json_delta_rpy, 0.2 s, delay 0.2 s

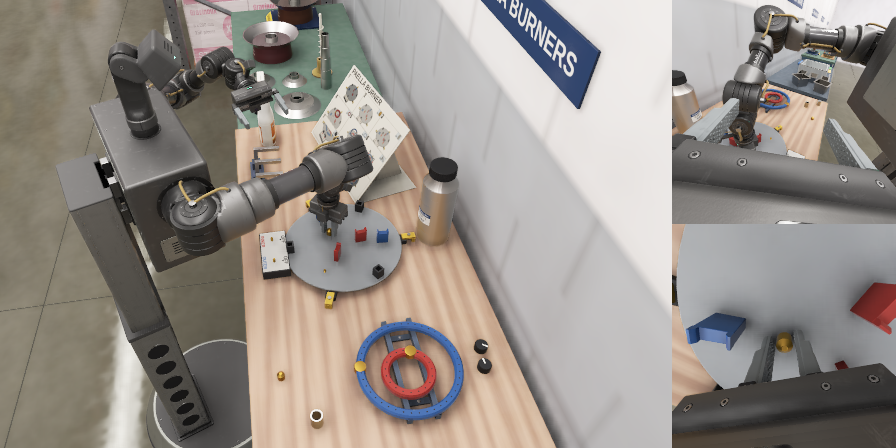R 489 -44 935, 0 0 -100, 50 -87 0, 26. L 387 124 1301, 0 -99 -16, -100 1 -7, 110. Base. Camera -54 -1071 2138, 34 62 -71, 87 -49 -1

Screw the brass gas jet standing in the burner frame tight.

{"right": {"position": {"x": 0.1, "y": 0.4, "z": -0.2}, "rotation": {"roll": 0.0, "pitch": 0.0, "yaw": 23.8}}}
